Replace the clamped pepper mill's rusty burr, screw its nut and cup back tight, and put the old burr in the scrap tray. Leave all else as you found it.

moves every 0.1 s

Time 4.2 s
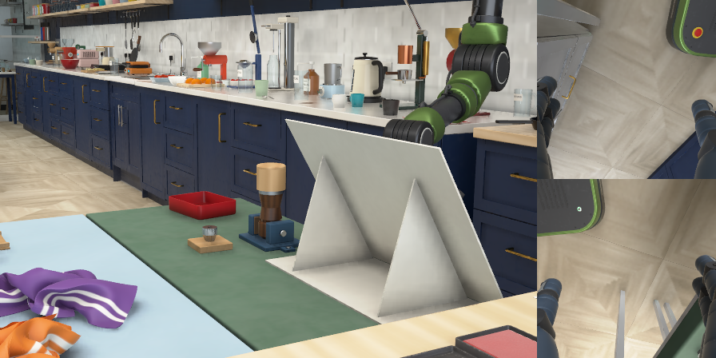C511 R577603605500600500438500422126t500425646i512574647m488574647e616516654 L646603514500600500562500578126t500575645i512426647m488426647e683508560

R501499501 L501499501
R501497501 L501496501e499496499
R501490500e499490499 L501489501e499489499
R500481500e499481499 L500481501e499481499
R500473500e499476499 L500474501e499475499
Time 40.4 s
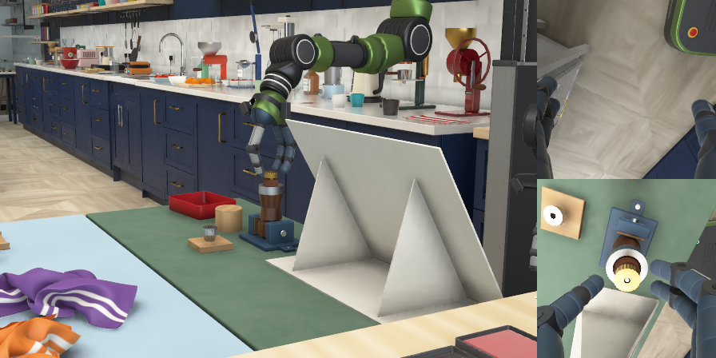C511 R503565617500600500565500576043t500470646i512530646m488530647e580502686 L625592556500600500562500578126t500575645i512426647m488426647e662496603

R501504500t500506500i500495500m500495500
Rt500506500i500496500m500495500
Rt500506500i500496500m500495500
Rt500506500i500496500m500495500
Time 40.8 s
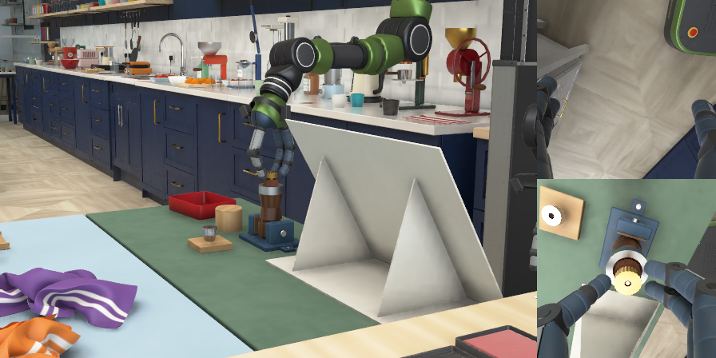C511 R503567617500600500565500576031t500477646i512525646m488524647e580502686 L625592556500600500562500578126t500575645i512426647m488426647e662496603

Rt500506500i500496500m500495500
Rt500506500i500496500m500495500
Rt500501499i500496500m500495500
Rt500500499i500496500m500495500
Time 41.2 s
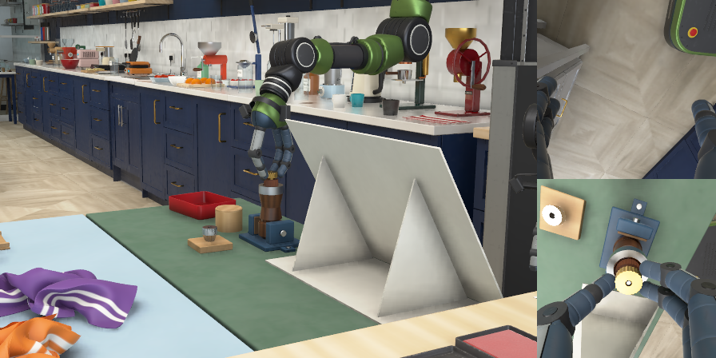C511 R502567617500600500565500576021t500481646i512521646m488519647e580502686 L625592556500600500562500578126t500575645i512426647m488426647e662496603

Ri500496500m500499500
Ri500496501
Ri500496500m500501500
Rt500504499i500498499m500497499
Rt500512496i500493497m500491497
R500499501499494500500t500513495i500492496m500490496
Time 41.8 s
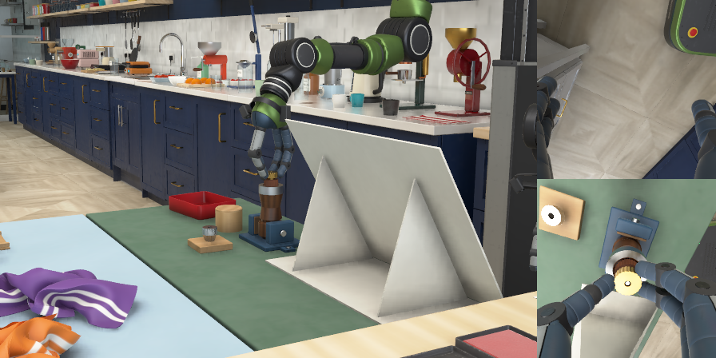C511 R503567617500600500565500576018t500482645i512517646m488517646e580502686 L625592556500600500562500578126t500575645i512426647m488426647e662496603

R501499501499483500500t500514494i500490496m500489496
R501499501500468500500t500514494i500489496m500489496
R501499501500451500500
R501499501500439500500t500517493i500487495m500487495
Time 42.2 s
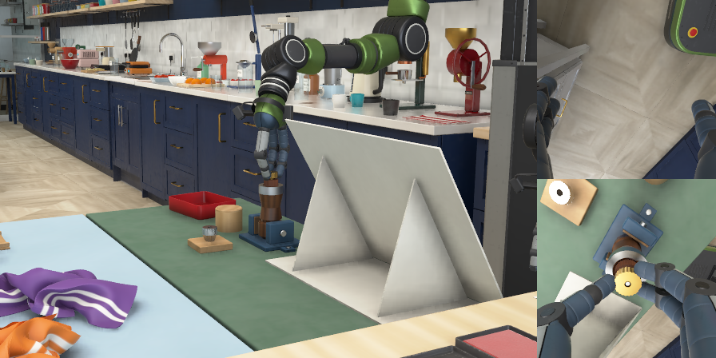C511 R503567617500600501533499594017t500482645i512516646m488516646e578501686 L625592556500600500562500578126t500575645i512426647m488426647e662496603

R501498502499431500500t500519492i500486495m500485495
R501498501499427500500t500520491
R500498501499426499500
R500498501499426499500
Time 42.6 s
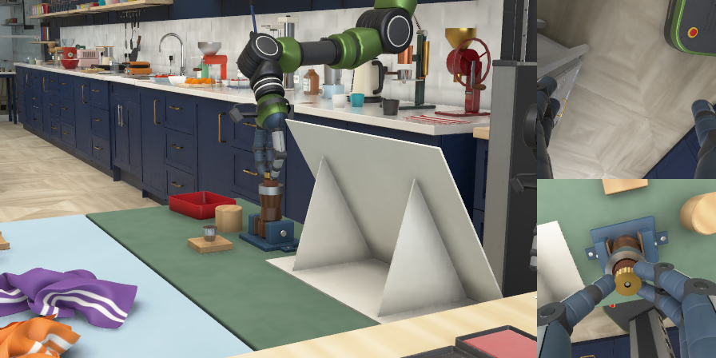C511 R503567617499600501455499589016t500482645i512515646m488516646e568497681 L625592556500600500562500578126t500575645i512426647m488426647e662496603

R500498502499426499500
R500498502500426499500
R499498501500426499500
R499498501501426499500
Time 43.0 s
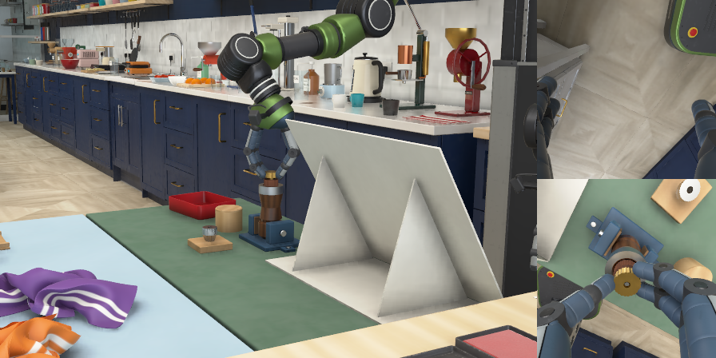C511 R503567617499600500404499527016t500481645i512514646m488515646e556488672 L625592556500600500562500578126t500575645i512426647m488426647e662496603

R499498501501426499500
R499498501501426499500
R499498501501426500500
R499498501501426500500
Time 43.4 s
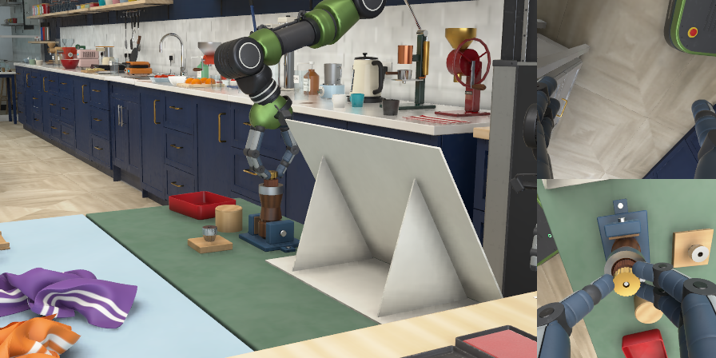C511 R503567617500600499410500456016t500481645i512514646m488515646e549478661 L625592556500600500562500578126t500575645i512426647m488426647e662496603

R499498501501425500500
R499498501501425500500
R499498501501425501500
R499498501501426501500
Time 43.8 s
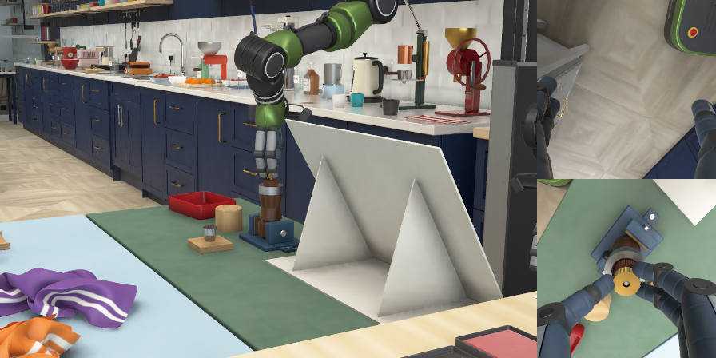C511 R503567617501600499482499402016t500481645i512514646m488515646e555481658 L625592556500600500562500578126t500575645i512426647m488426647e662496603

R499498501501426502500
R499498500500426502500
R499498500500426502500
R499498500500426502500
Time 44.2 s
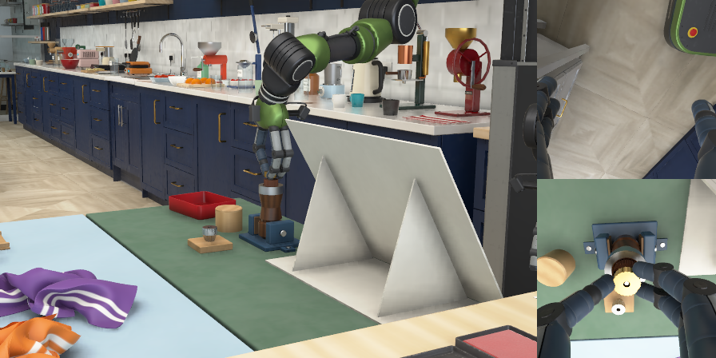C511 R503567617501600499560499420016t500481645i512515646m488515646e567491666 L625592556500600500562500578126t500575645i512426647m488426647e662496603

R499498500500425502500
R500498500500425502500
R500498500500426502500
R500498500499428502500
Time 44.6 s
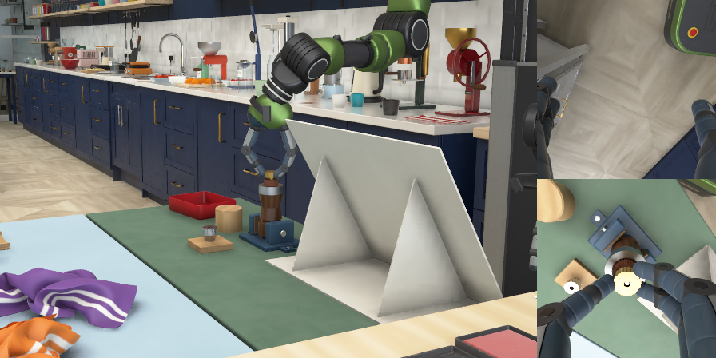C511 R503567617502600501600499491016t500481644i512515646m488515646e577499678 L625592556500600500562500578126t500575645i512426647m488426647e662496603

R500498500499431501500
R500498500499438502500
R500498500499457502500
hold
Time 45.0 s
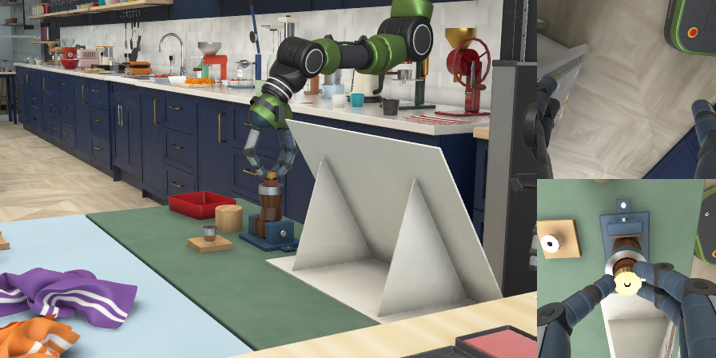C511 R503567617500600500585500552016t500482644i512515646m488516646e581501685 L625592556500600500562500578126t500575645i512426647m488426647e662496603

R500498500499492501500
hold
hold
Rt500518493m500485494
R501498500500502500500t500509497i500493498m500493498
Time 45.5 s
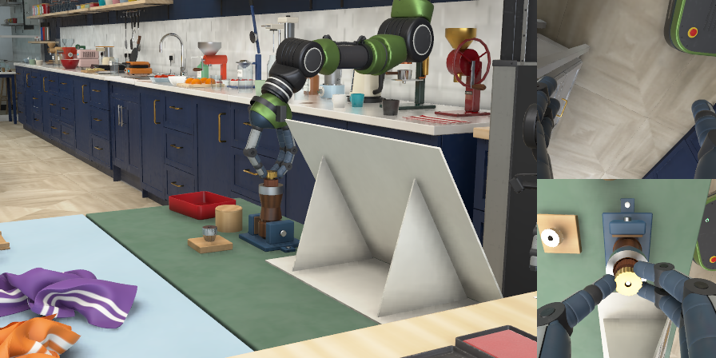C511 R502567617500600500583500555016t500482644i512515646m488516646e581502685 L625592556500600500562500578126t500575645i512426647m488426647e662496603

R501498500500505500500t500499500i500500501m500500501
R501499500500515500500t500498500i500501500m500501500
R501499501500526500500t500497499i500502499m500502499
R502500501500542500500t500497500i500503499m500503499
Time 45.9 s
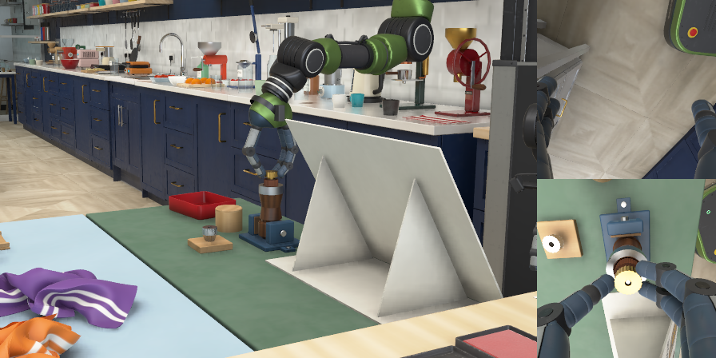C511 R503566617500600500590500544021t500480645i512518647m488518647e581501685 L625592557500600500562500578126t500575645i512426647m488426647e662496603

R501500501500556500500t500495500i500506499m500506499
R501500500500566500500t500496501i500506500m500505500
R500499500501571501500t500496501
R500499500501572501500t500499501
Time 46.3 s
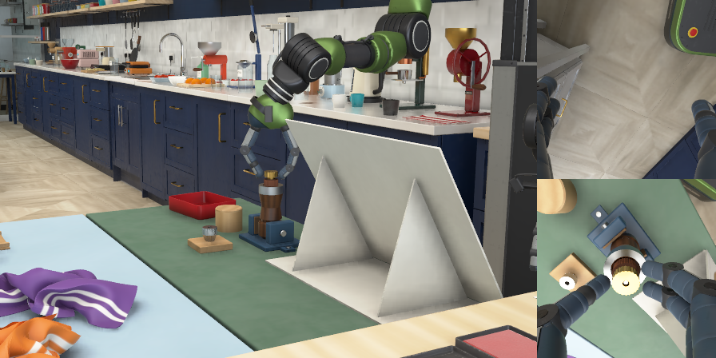C511 R503567617501600499598499479031t500475645i512523646m488523646e577499678 L625592556500600500562500578126t500575645i512426647m488426647e662496603

R500498501501573501500
R500498501501573500500
R500498502501574500500
R500498502501573499500
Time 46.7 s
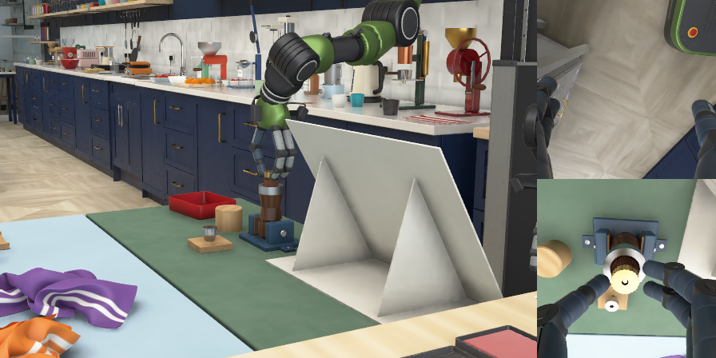C511 R503567617499600498551499414032t500475646i512524646m488524646e568492666 L625592556500600500562500578126t500575645i512426647m488426647e662496603

R500498502501573499500
R501498502501573498500
R501498502501573498500
R502498503501574498500
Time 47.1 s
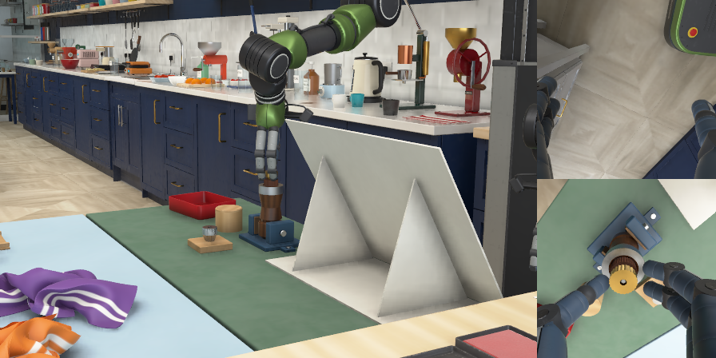C511 R502567617499600499472499404032t500475646i512524646m488524646e556481658 L625592556500600500562500578126t500575645i512426647m488426647e662496603

R502498503500574499500
R502498502500574499500
R502498502499573499500
R502499502499573499500
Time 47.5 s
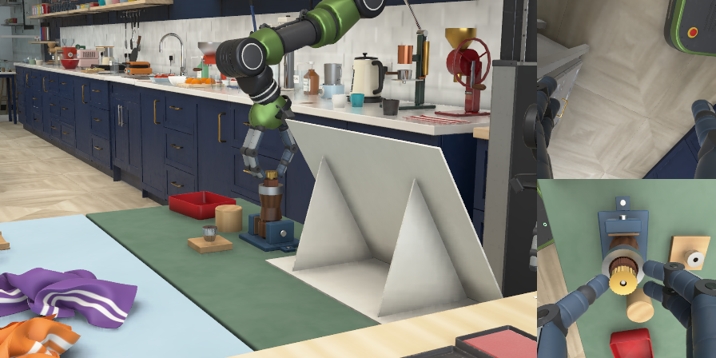C511 R502567617499600501410499456032t500475646i512524646m488524646e549478661 L625592556500600500562500578126t500575645i512426647m488426647e662496603

R502499502499573499500
R502499501498574499500
R502499501498574499500
R502499501498574500500
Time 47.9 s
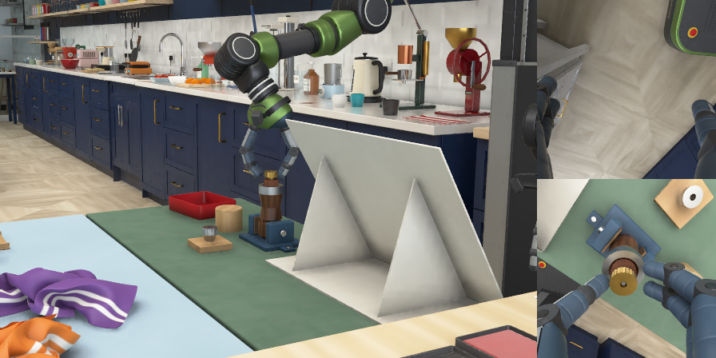C511 R502567617499600501407499536032t500475646i512524646m488524646e555487671 L625592556500600500562500578126t500575645i512426647m488426647e662496603

R502499500498573500500
R502499500498573500500
R502499500498573500500
R502498500499574501500
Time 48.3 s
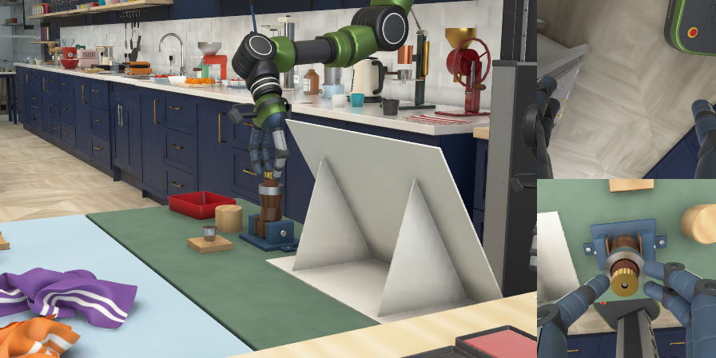C511 R502567618501600501463499593032t500475646i512524646m488524646e567496681 L625592556500600500562500578126t500575645i512426647m488426647e662496603

R502498500499573501500
R501498500499571502500
R501499499499567502500
R500498499498553502500
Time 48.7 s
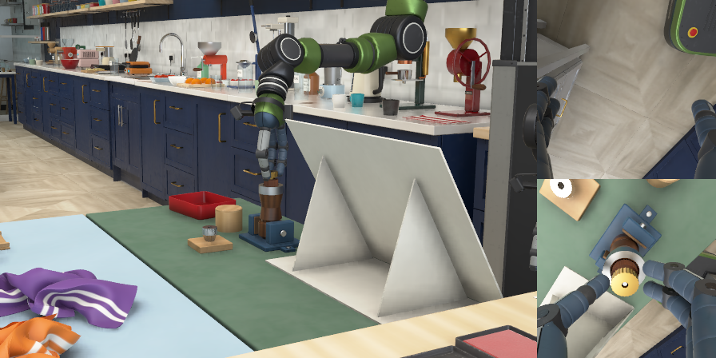C511 R503567618502600501541498591032t500475646i512524646m488524646e577501686 L625592556500600500562500578126t500575645i512426647m488426647e662496603

R500498498498532502500
R500499499499514502500
hold
hold
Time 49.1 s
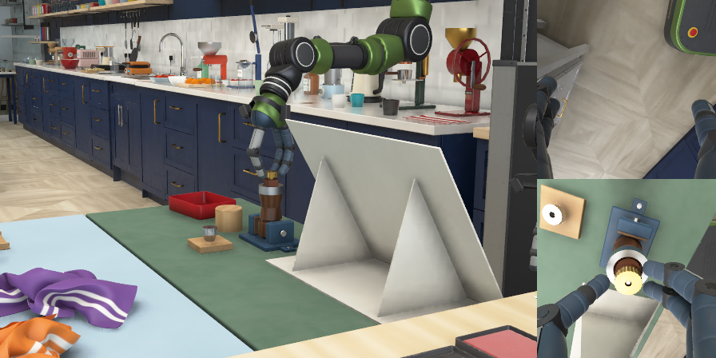C511 R503567617500600500565500576032t500475646i512524646m488524646e580502686 L625592556500600500562500578126t500575645i512426647m488426647e662496603

hold
Rt500505500i500496501m500495500
hold
Rt500505500i500496500
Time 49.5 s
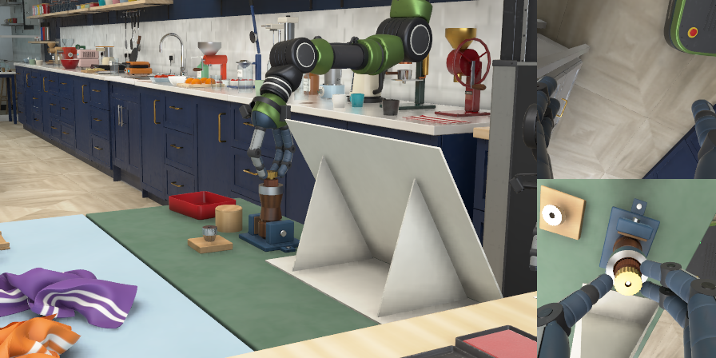C511 R503567617500600500565500576025t500479646i512521647m488520646e580502686 L625592556500600500562500578126t500575645i512426647m488426647e662496603

Rt500505500i500494500m500495500
Rt500505500i500494500m500495500
Rt500501500i500495500m500500501
Rt500502499i500499499m500499499
R501499501t500508497i500495498m500494498
Rt500514494i500491496m500489496
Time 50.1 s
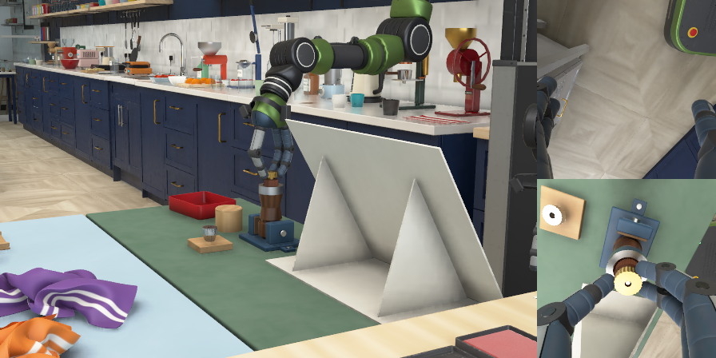C511 R503567617500600500565500576020t500481646i512517647m488518647e580502686 L625592556500600500562500578126t500575645i512426647m488426647e662496603

Rt500513495m500490497
R501499501500498500500
R501498501500488500500
R501499502500475500500
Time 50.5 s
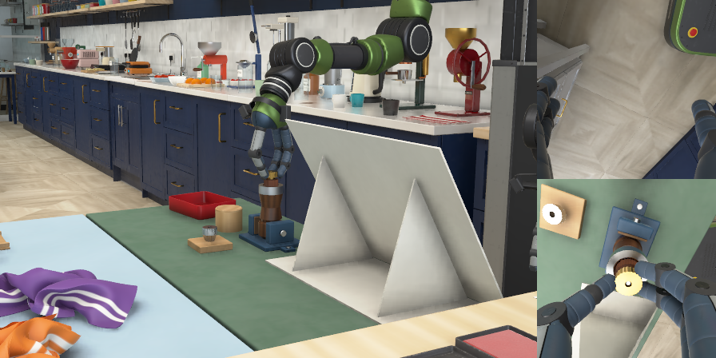C511 R503567617500600500562500578018t500482645i512516646m488517647e580502686 L625592556500600500562500578126t500575645i512426647m488426647e662496603

R501499502500457500500t500513495i500491497
R501499502500443500500t500514495i500490497m500489496
R501499502500433500500t500516494i500489497m500488496
R500498501499429500500
